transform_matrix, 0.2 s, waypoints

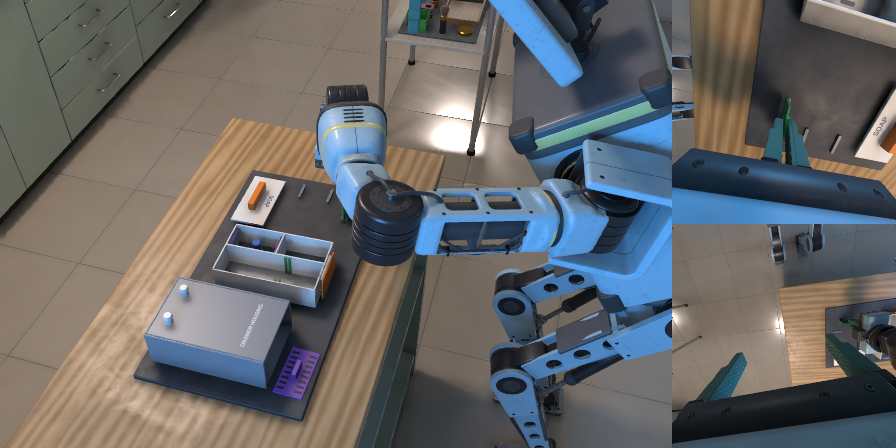R 406 -148 335, 0 0 -100, 0 100 0, 110. L 499 87 61, 0 1 -100, 100 -8 0, 6. Base. Camera 306 1096 981, 15 -70 -70, -98 -20 -1
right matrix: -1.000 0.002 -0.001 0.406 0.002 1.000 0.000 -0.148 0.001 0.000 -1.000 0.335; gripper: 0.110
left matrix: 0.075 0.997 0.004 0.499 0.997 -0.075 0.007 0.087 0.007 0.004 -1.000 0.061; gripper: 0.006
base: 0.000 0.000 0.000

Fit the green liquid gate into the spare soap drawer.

right matrix: -1.000 0.002 0.000 0.406 0.002 1.000 0.001 -0.148 0.000 0.001 -1.000 0.335
left matrix: 0.078 0.997 -0.001 0.499 0.997 -0.078 0.004 0.087 0.004 -0.001 -1.000 0.083; gripper: 0.000
base: -0.001 0.000 0.000
